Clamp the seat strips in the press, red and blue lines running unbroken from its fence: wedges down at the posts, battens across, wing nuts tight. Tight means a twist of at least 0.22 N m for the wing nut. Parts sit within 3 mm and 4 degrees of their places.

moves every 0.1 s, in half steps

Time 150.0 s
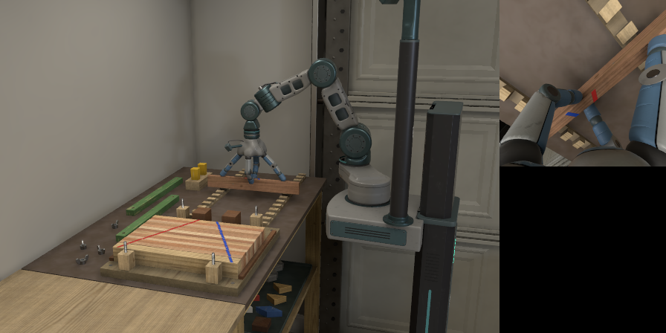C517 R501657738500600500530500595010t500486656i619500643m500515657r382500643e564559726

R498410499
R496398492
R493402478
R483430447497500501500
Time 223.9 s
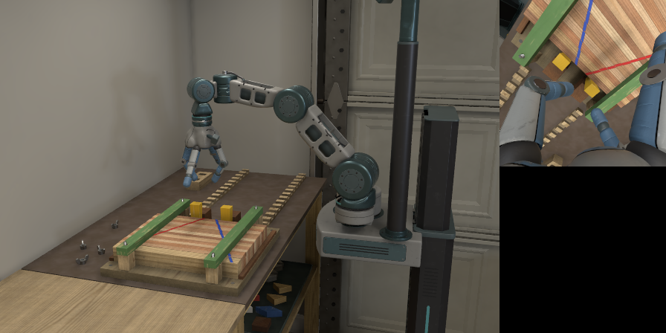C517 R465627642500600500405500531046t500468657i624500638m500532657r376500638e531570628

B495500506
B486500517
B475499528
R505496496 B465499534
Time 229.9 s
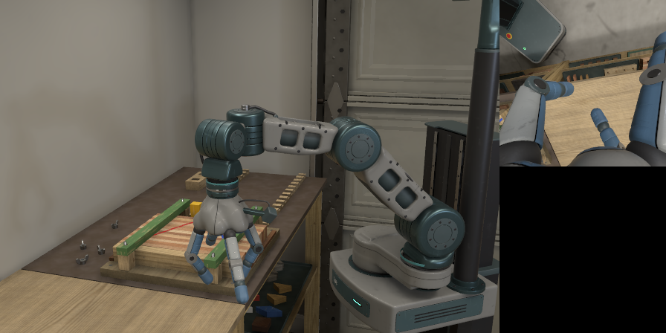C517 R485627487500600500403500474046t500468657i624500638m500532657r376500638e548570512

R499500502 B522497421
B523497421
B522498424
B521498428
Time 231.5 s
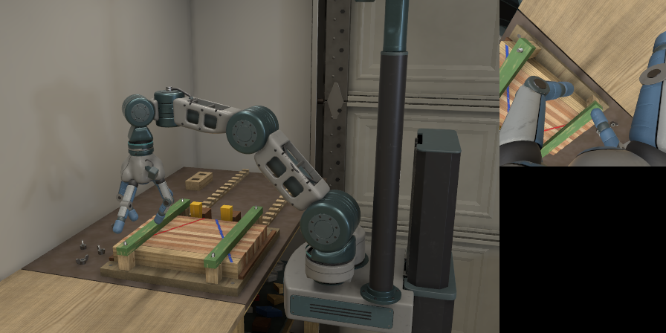C517 R436627560500600500405500532046t500468657i624500638m500532657r376500638e502570546

hold
hold
R487506508500486500500 B500500500
R473514518500472500500
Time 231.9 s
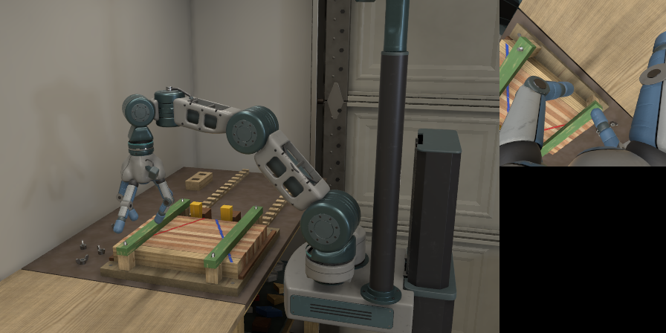C517 R436627561500600500405500531046t500468657i624500638m500532657r376500638e501571547

R461522529500460500500
R454524531500452500500
R452524535500448500500
R450526533499448502500
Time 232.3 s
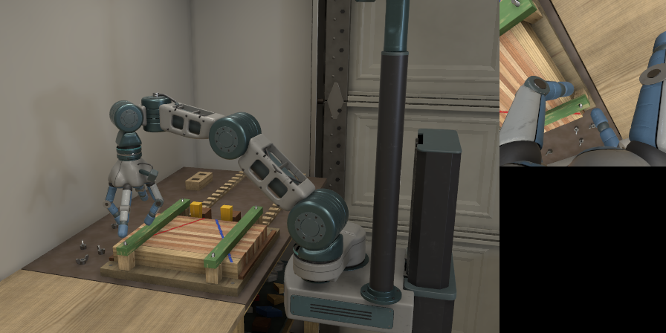C517 R426632567501600501400501496046t500468657i624500638m500532657r376500638e491576553

R459522527499458502500
R472514519500470500500
R486506510500484500500
R495502504
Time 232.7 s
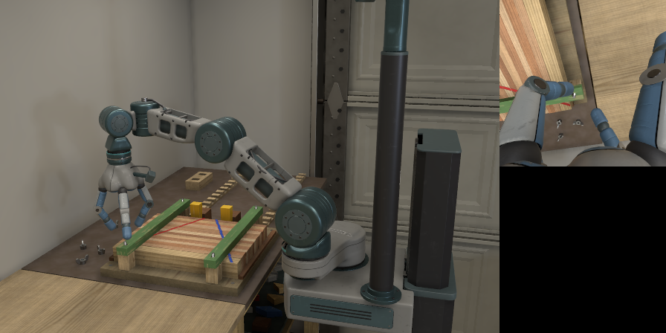C517 R420635572501600500404501472046t500468657i624500638m500532657r376500638e484579558

R500500500
hold
hold
Rt500503503i488500510m500498502r512500510
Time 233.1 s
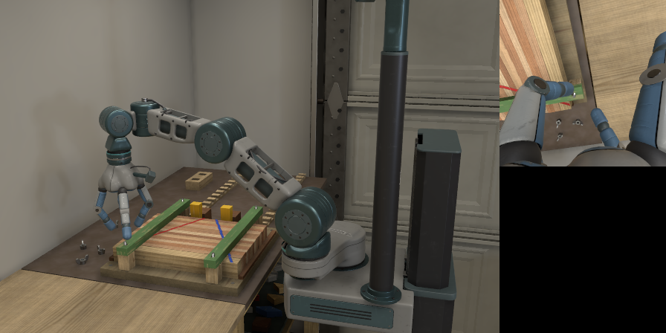C517 R420635572500600500404500472046t500468657i624500638m500532658r376500638e484579558

Rt500528500i458500526m500496506r542500525
Rt500549492i427500530m500497509r573500530
Rt500557481i418500521m500493508r582500521
Ri441500509m500495505
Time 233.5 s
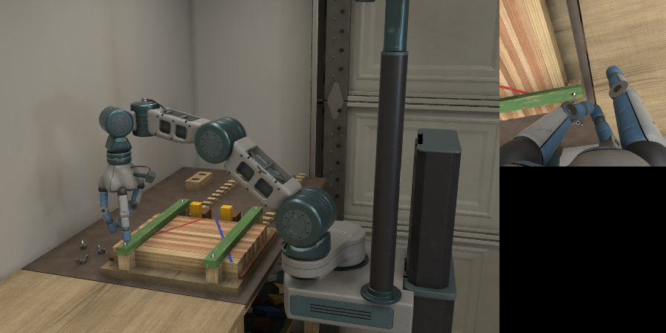C517 R420635572500600500404500473000t500518650i552500669m500530667r448500669e484579558

Ri467500500
Rt500505496i486500499m500495499r514500499
Rt500501498i488500496m500490496r511500496
Rt500493503i488500487m500488486r512500487
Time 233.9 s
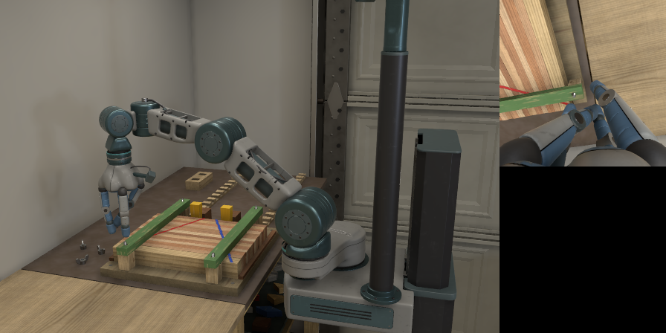C517 R420635572500600500404500473000t500520649i527500667m500531668r473500667e484579558

Rt500487506i490500469m500487469r510500469
Rt500482508i495500464m500492459r505500464
Rt500486507i501500470m500495465r499500470
Rt500494502i502500481m500496480r499500480
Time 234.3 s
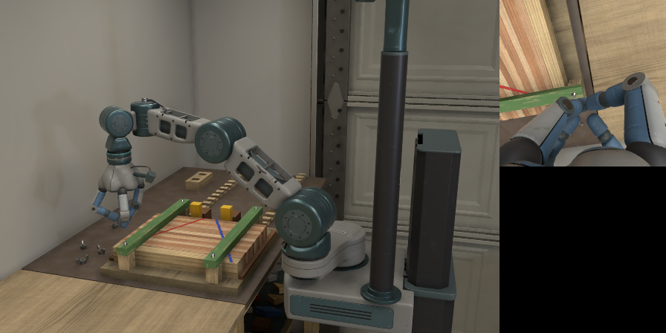C517 R420635572500600500404500473000t500504656i519500632m500521630r481500632e484579558

Rt500494502m500503495r499500490
Ri501500495m500500496r499500495
R496500502t500496502
R480506515499510502500
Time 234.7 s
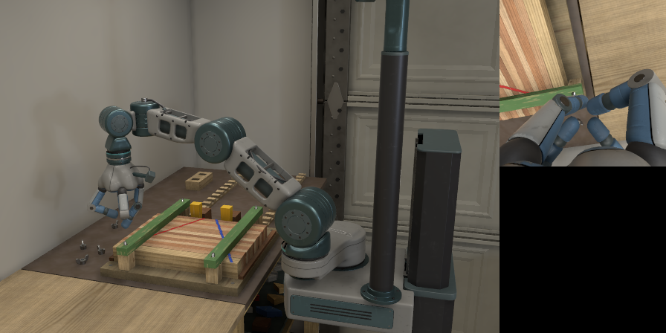C517 R419635572500600500404500473004t500499657i520500625m500522625r480500625e483579558

R461512529501520503500m500499498
R439518545501532503500
R425522552499538504500m500499500
R422530556499538504500
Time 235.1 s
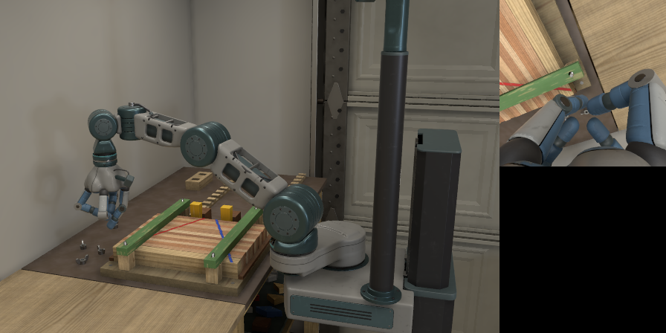C517 R406639582498600500400498496003t500500657i521500625m500521624r480500625e474583564

R426538553499532504500
R430544549501526506500
R432550545501522506500
R435554545501518503500
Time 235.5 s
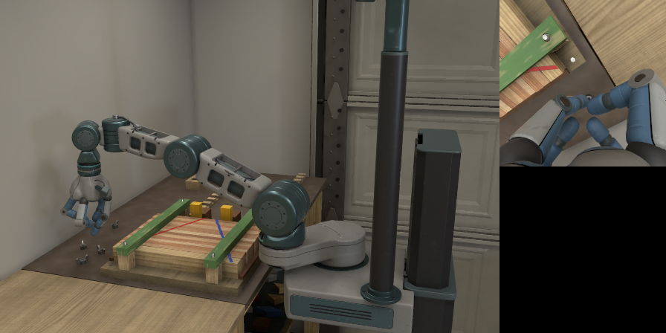C517 R392649592497600500401497515002t500500657i521500625m500521624r480500625e462592573

R438554544501516503500
R447546538499514504500
R460534526499512504500
R476516513
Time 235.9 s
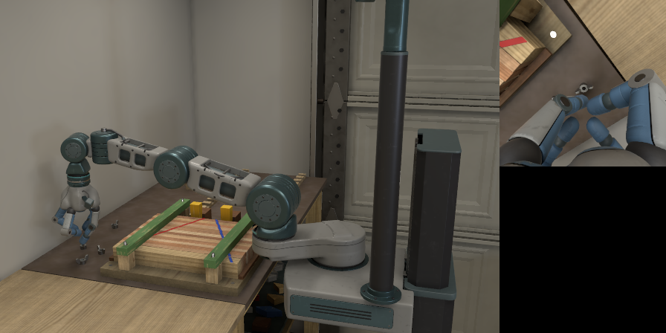C517 R382658599496600500403496524002t500500657i521500625m500521624r480500625e454602582

hold
R497500501502500501500
hold
R500500500
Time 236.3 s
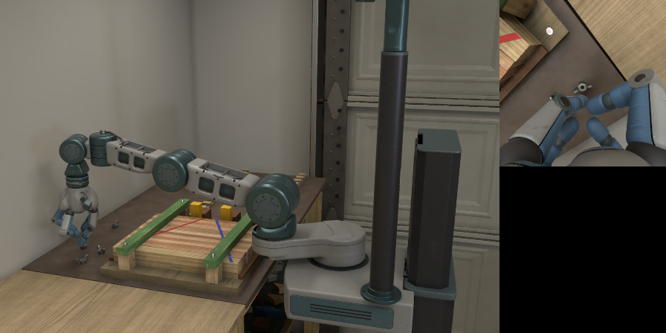C517 R381658599495600501403495524002t500500657i521500625m500521624r480500625e453604582

hold
hold
R498518499500514500500
R497536501499526502500
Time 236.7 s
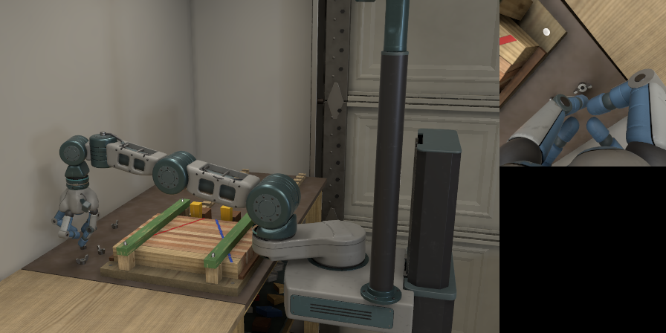C517 R381659599495600501404495528002t500500657i521500625m500521624r480500625e453605582

R497544498499528502500
R498538499499524502500
R500534500500516500500
R500530500
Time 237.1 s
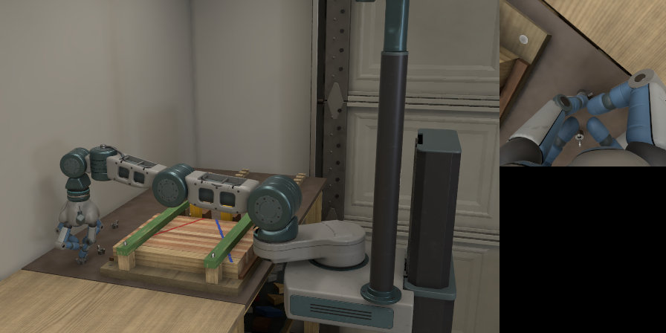C517 R381668599495600501410495544002t500500657i521500625m500521624r480500625e453613580

R498518499500500500500
R500506500
R503504499
R507504497t500500501
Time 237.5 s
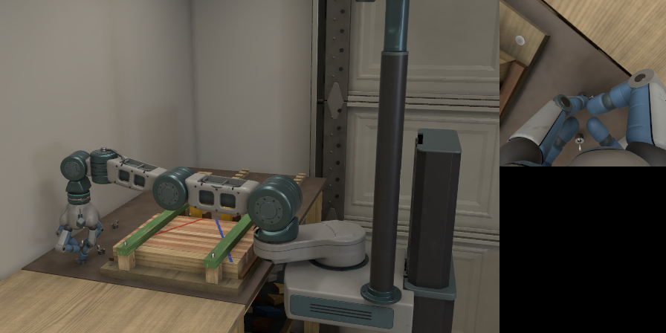C517 R381670598494600501410494544001t500501657i521500625m500521624r480500625e453615579

R513504495
R520502492t500498502
R523502492t500496502
R520502492
